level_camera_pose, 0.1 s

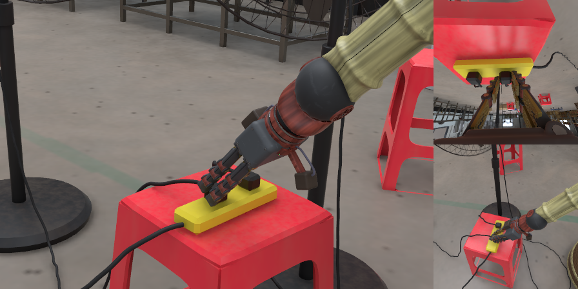R 27 439 905, -46 75 47, -71 1 -71, 29. Camera 962, 2 38 93, 100 -5 0
R507610476454575547429501429029

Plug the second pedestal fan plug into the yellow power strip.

R507612477454576547429501429000
